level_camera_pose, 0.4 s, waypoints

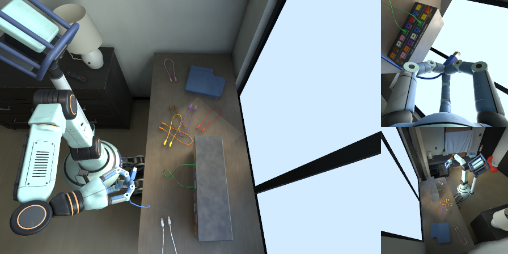R -165 631 113, 72 53 45, 56 -82 8, 1, tips 0 -8 133, 7 4 128, -6 7 134. Base. Camera 1208, 4 89 45, 100 -5 0
R459658278572553545556418508001t500500500i500500500m500500500 B500500500

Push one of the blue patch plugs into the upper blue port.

R475624290578542545549413496000t500510492i495498497m514488487
